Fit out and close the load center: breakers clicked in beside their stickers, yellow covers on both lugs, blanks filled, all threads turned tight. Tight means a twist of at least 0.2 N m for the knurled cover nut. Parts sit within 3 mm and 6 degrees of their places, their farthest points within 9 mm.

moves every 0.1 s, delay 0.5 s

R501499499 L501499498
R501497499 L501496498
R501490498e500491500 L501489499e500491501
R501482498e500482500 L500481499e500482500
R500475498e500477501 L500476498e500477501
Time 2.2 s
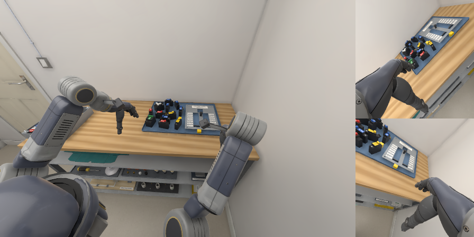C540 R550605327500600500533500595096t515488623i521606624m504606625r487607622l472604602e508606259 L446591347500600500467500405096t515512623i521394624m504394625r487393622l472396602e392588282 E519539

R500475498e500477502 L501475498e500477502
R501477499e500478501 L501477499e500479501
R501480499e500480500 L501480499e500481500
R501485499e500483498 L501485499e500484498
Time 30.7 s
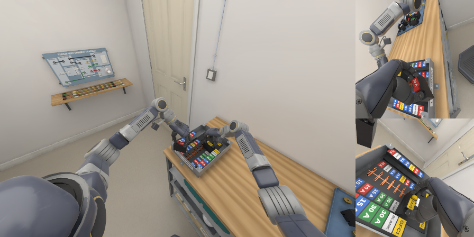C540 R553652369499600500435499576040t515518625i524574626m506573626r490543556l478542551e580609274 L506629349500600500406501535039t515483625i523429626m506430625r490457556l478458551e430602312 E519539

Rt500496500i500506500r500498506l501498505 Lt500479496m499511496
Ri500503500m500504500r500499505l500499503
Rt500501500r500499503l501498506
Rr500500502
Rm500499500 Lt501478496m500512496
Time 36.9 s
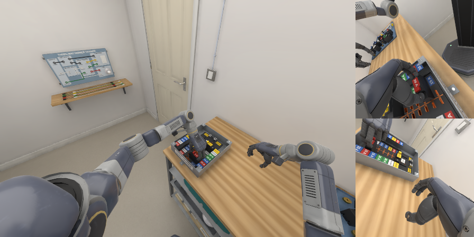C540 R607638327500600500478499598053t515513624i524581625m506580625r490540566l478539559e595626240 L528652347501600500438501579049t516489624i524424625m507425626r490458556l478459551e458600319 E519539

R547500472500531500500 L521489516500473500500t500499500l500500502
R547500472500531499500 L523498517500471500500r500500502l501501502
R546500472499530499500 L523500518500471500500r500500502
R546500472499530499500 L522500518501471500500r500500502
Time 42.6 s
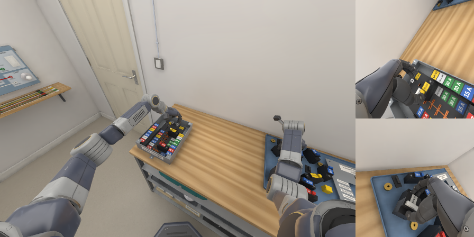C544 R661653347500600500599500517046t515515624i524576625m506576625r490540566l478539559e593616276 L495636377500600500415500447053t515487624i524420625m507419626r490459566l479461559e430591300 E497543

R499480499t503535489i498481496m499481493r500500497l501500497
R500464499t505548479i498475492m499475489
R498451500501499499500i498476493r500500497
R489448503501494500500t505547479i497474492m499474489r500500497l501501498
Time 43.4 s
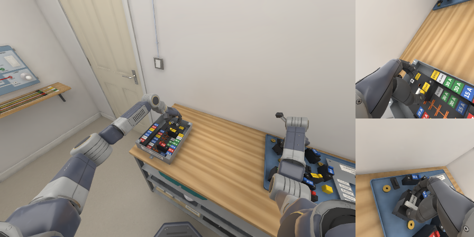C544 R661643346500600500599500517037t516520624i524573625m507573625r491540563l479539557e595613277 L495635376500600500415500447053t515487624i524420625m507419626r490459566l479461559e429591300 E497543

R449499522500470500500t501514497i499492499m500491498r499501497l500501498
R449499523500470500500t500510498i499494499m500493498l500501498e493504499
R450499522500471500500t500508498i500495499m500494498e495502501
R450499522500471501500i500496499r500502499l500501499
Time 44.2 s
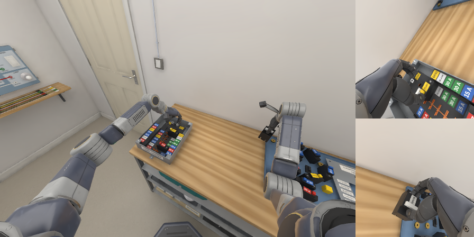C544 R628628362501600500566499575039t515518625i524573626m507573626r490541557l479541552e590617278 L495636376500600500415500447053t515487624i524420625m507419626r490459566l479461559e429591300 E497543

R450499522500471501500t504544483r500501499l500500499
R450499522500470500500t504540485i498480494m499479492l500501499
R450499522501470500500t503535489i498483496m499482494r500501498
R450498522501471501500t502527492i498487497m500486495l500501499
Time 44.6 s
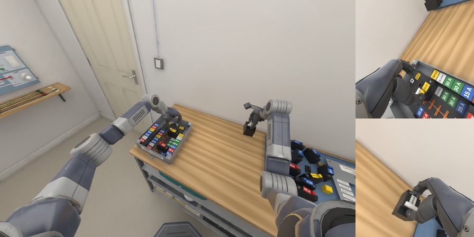C544 R607628372501600500528500596039t515519624i524572625m506572625r490542557l478541552e587616281 L495636376500600500415500447053t515487624i524420625m507419626r490459566l479461559e429591300 E497543

R453499520500473501500t501520496i499491498m500490497
R463498516500479500500t501515497i500493499m500492498
R474498510501486500500t500511498i500494499m500493498
R487498504501493500500t500509498i500496499m500495498
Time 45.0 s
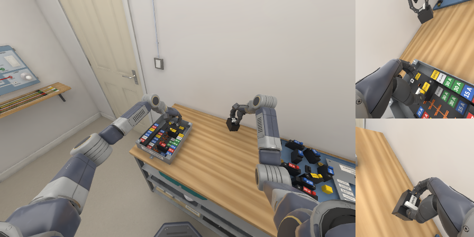C544 R585629382501600500483500599037t515519624i524572625m506572625r490543557l478542551e584611289 L495636376500600500415500447053t515487624i524420625m507419626r490459566l479461559e429591300 E497543

Rt500511498i499495499m500493498l501499501
Rt501518497i499492499m499490497r500500501
Rt502530492i498487497m499485495
Rt504543484i498479494m499479491
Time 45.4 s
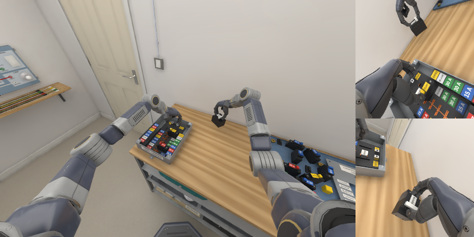C544 R567629391500600500449500586039t515518625i524573625m506572626r490543556l478542551e580603297 L495636376500600500415500447053t515487624i524420625m507419626r490459566l479461559e430591300 E497543

hold
Rt504540486i498481494m499480492
Rt503535488i498483495m499482493r500500499
R500498497t502529492i498486497m499485495l500501499
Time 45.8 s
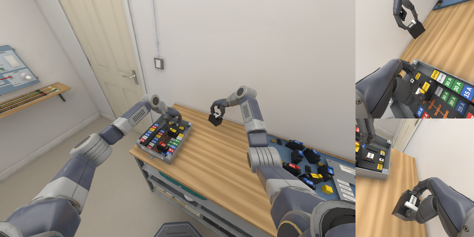C544 R565629391500600500446500584039t515518624i524572625m506572625r490543556l478541551e579603298 L495636376500600500415500447053t515487624i524420625m507419626r490459566l479461559e429591300 E497543

Rt502522495i499490498m500489497
Rt501516497i500492499m500491498
Rt501512498i500494499m500493498
Rt500509498i500496499m500495498 B499499504
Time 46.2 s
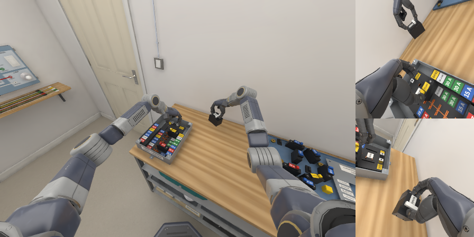C544 R565629391500600500446500584038t515519624i524572625m506572625r490543557l478541552e580603298 L495636376500600500415500447053t515487624i524420625m507419626r490459566l479461559e429591300 E497543

Rm500494498l501499501 B498497514
Rt501515498i499493499m500492498r500500501 B495495528
R498498498500499500500t502526494i499488497m500487496l501499502 B492492542
R498498498t504540487i498481495m499480493 B490489554
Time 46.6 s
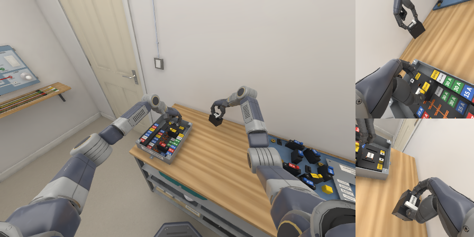C544 R565629391500600500446500584039t515519625i524573626m506572626r490543556l478542551e580603298 L495636376500600500415500447053t515487624i524420625m507419626r490459566l479461559e429591300 E497543

Rt504545483i498478494m499477491 B489487563
Rt504542485i498480495m499479492l500501499 B488486569
Rt503537487i498482495m499481493r499500499 B488485571
Rt503531491i498486496m499485494 B488485571
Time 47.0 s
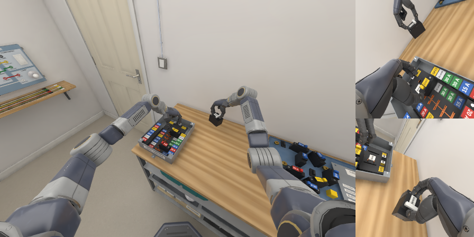C544 R565629391500600500446500584039t515518624i524572625m506572626r490543556l479541551e578603298 L495636376500600500415500447053t515487624i524420625m507419626r490459566l479461559e428591297 E497543

Rt502522495i499490498m500489497l500500499 B488486567
Rt501517496i499492498m500491497r500501499 B489488560
Rt500513498i499494499m500493498 B491490551
Rt500510498i499495499m500494498 B493492539
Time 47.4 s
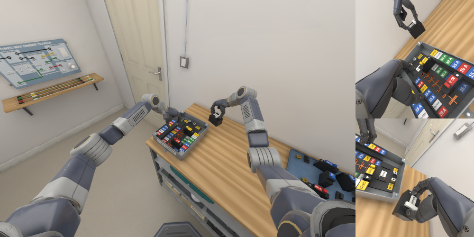C544 R565629391500600500445500584038t515519625i524572626m506572626r490543557l479542552e578603299 L495636376500600500415500447053t515487624i524420625m507419626r490459566l479461559e428591297 E497543

B496495524
Rt501517497i500493498m500492497r500499501l500500501 B499498510
Rt501525495i499489498m500488496
Rt503535490i499484496m499483494
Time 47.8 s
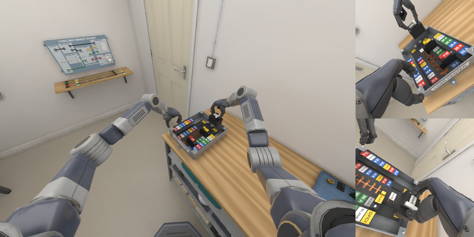C544 R565629391500600500445500584039t515518624i524572625m506572626r490543556l478542551e579603299 L495636376500600500415500447053t515487624i524420625m507419626r490459566l479461559e428591298 E497543

Rt503538487i498482495m499481493
Rt503535489i498483496m499482494r500501499
Rt502531491i498485496m499484494l501500499
Rt502527493i499487497m499486495
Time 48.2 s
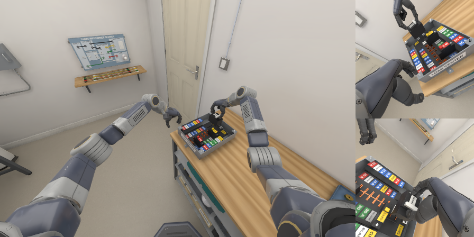C544 R565629392500600500445500584039t515518624i524572625m506572626r490543556l478542551e579603298 L495636376500600500415500447053t515487624i524420625m507419626r490459566l479461559e429591300 E497543

Rt501521495i499490498m500489496
Rt500516497i499493499m500492498
Rt500513498i499494499m500493498
R500500498t500510498i500496499m500494498
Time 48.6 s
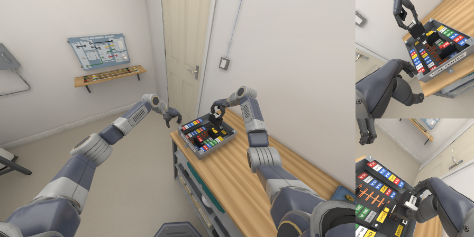C544 R565629391500600500445500584038t515519625i524572625m506572626r490543556l478542552e580603298 L495636376500600500415500447053t515487624i524420625m507419626r490459566l479461559e429591300 E497543

R503508499
R506519500499499501500t501515498i500494499m500493498l500500501
R504528500t501522495i499490498m499489496r500499501
R501531499500500502500t503534490i498485496m499484494
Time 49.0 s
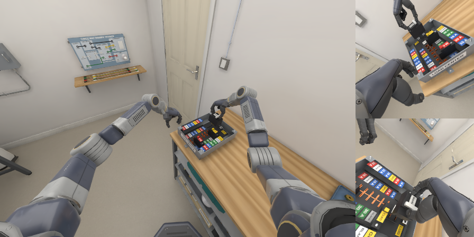C544 R565629391500600500445500584039t515518625i523572626m506572626r490543556l478542551e580603298 L495636376500600500415500447053t515487624i524420625m507419626r490459566l479461559e429591300 E497543

R499527498t503537488i498483495m499482493
R499519499500500501500t503535489i498484496r500500499
R499513498t503533490m499483494
R500510498t502526493i499488497m499487496l500500499
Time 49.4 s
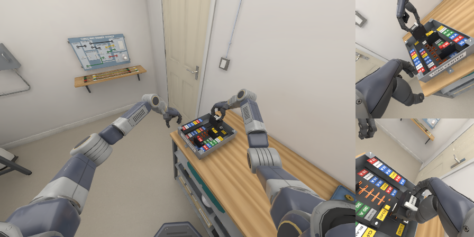C544 R567637392499600499444500583039t515518625i524572625m507572626r490543556l478542551e579604297 L495636376500600500415500447053t515487624i524420625m507419626r490459566l479461559e429591300 E497543

R500511499t501519496i499491498m500490497r500501499
R499513499t500514497i499493499m500493498
R499519498t499510498i499495499m500495498
R500523498t500508499i500497500m500496499
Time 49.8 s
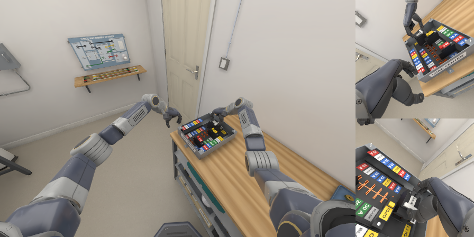C544 R567647392497600499445499583034t515521624i524571625m506571625r490543556l478542552e578606296 L495636376500600500415500447053t515487624i524420625m507419626r490459566l479461559e429591300 E497543

R500524498t500513498i500495499m500494498r499500501
R501522497t501524495i499490498m499490497r500499502l501500501
R501515497t503539488i498482495m499482494l501499502
R501508497t505549480i497477493m499478491l501500501
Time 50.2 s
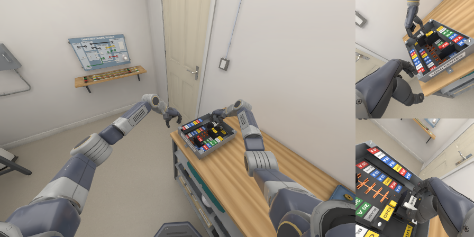C544 R567649394497600500445498583036t516520624i523571625m506570625r490543555l478542551e578607298 L495635377500600500415500447053t515487624i524420625m507419626r490459566l479461559e430592302 E497543

R500506497i497477492r500500499
Rt504544483i498480494m499480492l500501499
R500507497t503537487i499484495m499484494r499501498
Rt502529492i499488497m499488496l500500499
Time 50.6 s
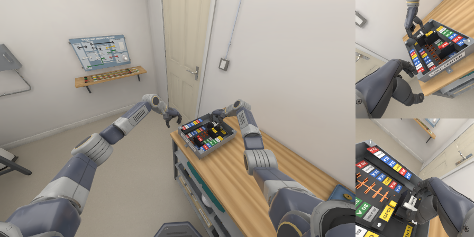C544 R567649394498600499445499583035t516520623i524570625m506569624r490543557l478541552e578606299 L496636378500600500415500447053t515487624i524420625m507419626r490459566l479461559e431592302 E497543

R500506497t501521495i499492498m499491497r500501498l500500499
R500501498t500512498i499496499m499495499
R500496498t500509499i500497499m500496499
Rt499507499i500497499m500497499r500500501
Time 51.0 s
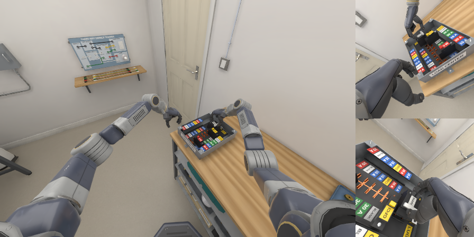C544 R567649393497600499445500583034t516520624i524569625m507569625r490543556l478542551e577606297 L495635377500600500415500447053t515487624i524420625m507419626r490459566l479461559e430591301 E497543

R499496497t500506499i500498499m500497499r500499502l501499502
Rt500508499i500497500m500496499r500499503
Rt501513498i499494499m500493498
Rt501521495i499490498m500489496
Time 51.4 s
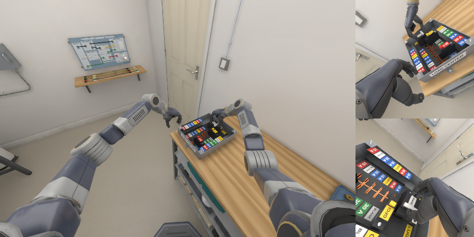C544 R567648392497600498445500583036t516519624i524571625m506570625r490543555l478542550e578606297 L495636376500600500415500447053t515487624i524420625m507419626r490459566l479461559e430591300 E497543

Rt502525494i498488497m499487495
R500499500500499499500t501522495i499490498m499489496r499500499l500501499
R500501500501498498500t501519496i499491498m499490497
R499502500502497498500t501517496i499492498m500491497r500501498
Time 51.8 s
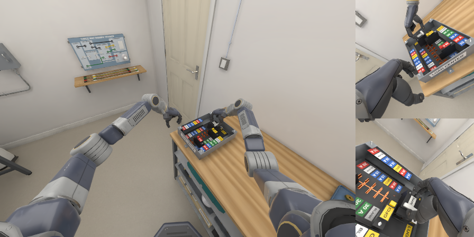C544 R567648392497600499445500583036t516520624i524571625m506571626r490542557l478541552e578607296 L495635376500600500415500447053t515487624i524420625m507419626r490459566l479461559e429591300 E497543

R499505499t500515497i499493499m500492498
R500508499500500499500t499514498i500494499m500493498
R500510498
R501511498i500493499
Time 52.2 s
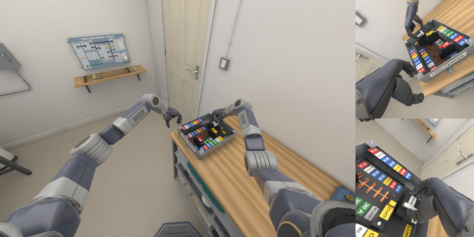C544 R567648392498600499443500583035t516520624i524571625m506570625r490542557l478542551e578606296 L495636376500600500415500447053t515487624i524420625m507419626r490459566l479461559e429591300 E497543

R501512498t499515497
R501510498i499494499
R501508498m500494498
R501507498t499516497i499493499m500493498
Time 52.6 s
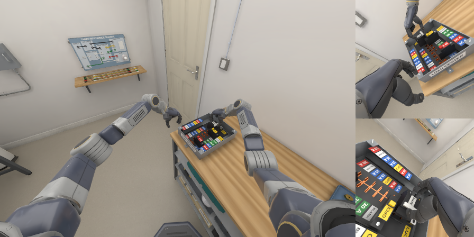C544 R567649393499600501443499582036t517520624i524571625m506570625r490543556l478542551e578606298 L495636377500600500415500447053t515487624i524420625m507419626r490459566l479461559e430592301 E497543

Rt500519496i499492498m500492497
Rt500521495i499491498m500491497
Ri499492498
Ri499491498
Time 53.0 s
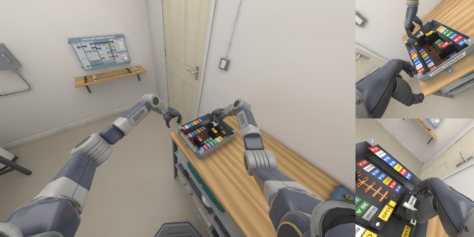C544 R567649394500600500443499582036t517519624i524570625m506570625r490543556l478542551e577606298 L495636377500600500415500447053t515487624i524420625m507419626r490459566l479461559e430591301 E497543

R501504498t500521495m499491497
R501498498t500522495
R501496498
R500496498
Rt500520495i499492498
Rt499518496m500492497
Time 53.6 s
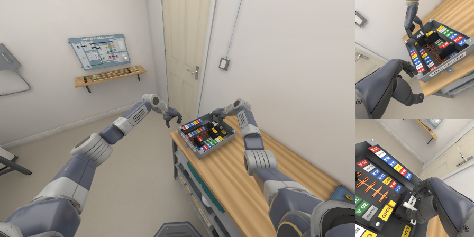C544 R567649393500600500442499582035t517520624i524570625m507570625r490543556l478542551e577606298 L495636377500600500415500447053t515487624i524420625m507419626r490459566l479461559e430591301 E497543

Rt499516497i499493499m500493498
Rt499515497
Rt500515497
R501500498501498499500t500513498i500494499
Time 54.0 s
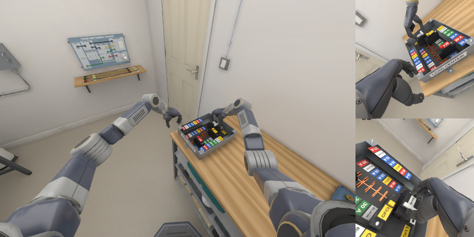C544 R567648392500600500442500582035t517520624i524571625m506570625r490543556l478542551e577606296 L495636376500600500415500447053t515487624i524420625m507419626r490459566l479461559e429591300 E497543

R501502498501496499500t500511498i500495499m500494498
R501504498t500509499i500496499m500495498
R501507498
R501509498
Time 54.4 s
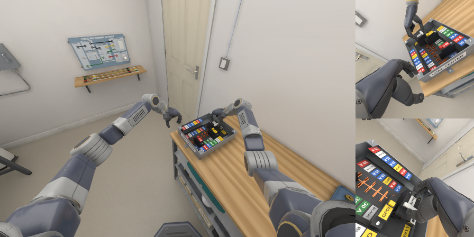C544 R567648392499600500443500582036t516520624i523571625m506570626r490543556l478542551e577606296 L495636376500600500415500447053t515487624i524420625m507419626r490459566l479461559e429591300 E497543

R501511498t498514498i499493499m499493498
R502511499t498520495i499490498m499490497
Rt499524494i499488497m499489496
R502509498499500500500
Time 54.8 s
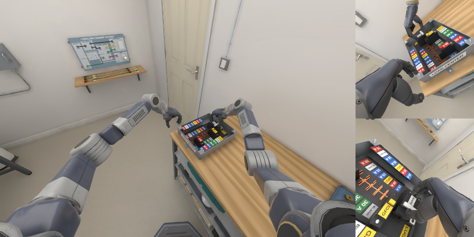C544 R568649393500600501440499580036t518520624i524571625m507570625r490543556l478542551e578606297 L495636376500600500415500447053t515487624i524420625m507419626r490459566l479461559e430591300 E497543

R502507498
Rt498525494
hold
R502507498
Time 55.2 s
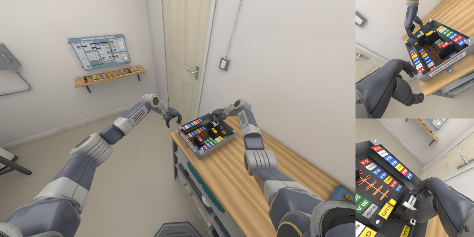C544 R568649394500600501440499580035t518520624i524571625m506570625r490543556l478542551e578606298 L496636377500600500415500447053t515487624i524420625m507419626r490459566l479461559e430592301 E497543

Rt498523494i498489498
R502506498t498522495i499490498m500491497
R502501498t498521495
R502496498
